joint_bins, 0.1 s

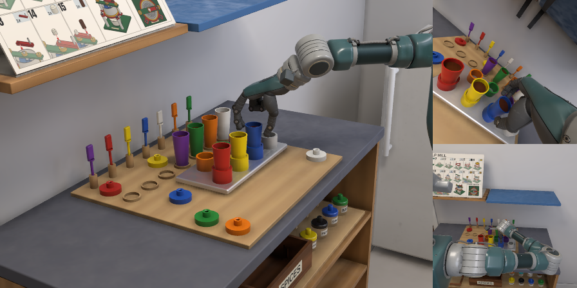R joints 46 65 -54 115 39 -59 50, 558 -236 97, 15 1 -99, 99 6 15, 50, tips 15 14 125, 24 79 126, 7 79 125, -10 40 61, -22 40 55. Torso joints 690. Base. Camera -54 961 613, 47 -79 -38, -86 -50 -2

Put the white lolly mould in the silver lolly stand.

130 132 130 129 135 128 124 134 128 128 128 128 128 128 128 128 128 128 128 129 128 128 128 128 128 128 128
